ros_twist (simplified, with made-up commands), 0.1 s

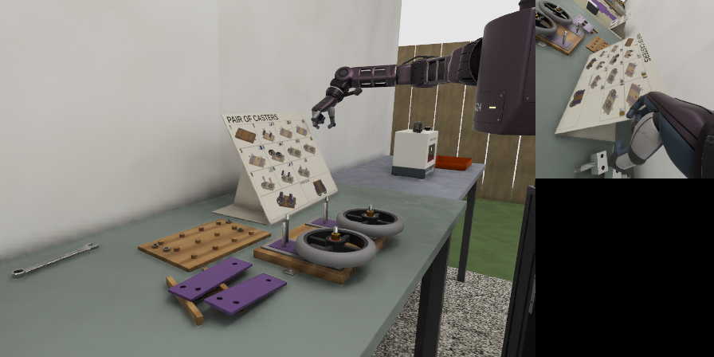R 419 -505 208, 0 0 -100, 81 59 0, 25, tips 13 13 91, 13 65 92, 6 36 62, -8 34 55, -18 32 50. Base. Camera 493 803 307, 9 -97 -21, -100 -9 1

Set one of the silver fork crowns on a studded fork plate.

twist: {linear: {x: 0.021, y: -0.135, z: -0.072}, angular: {x: -0.02, y: -0.01, z: -0.89}}
gripper: {position: 0.025}
thumb: {thumb_x: 0.000, thumb_y: 0.000, thumb_z: 0.000}
index: {index_x: 0.000, index_y: 0.000, index_z: 0.000}
middle: {middle_x: 0.000, middle_y: 0.000, middle_z: 0.000}
ring: {ring_x: 0.000, ring_y: 0.000, ring_z: 0.000}
little: {little_x: 0.000, little_y: 0.000, little_z: 0.000}
cmd_vel: {linear: {x: 0.000, y: 0.000}, angular: {z: 0.00}}
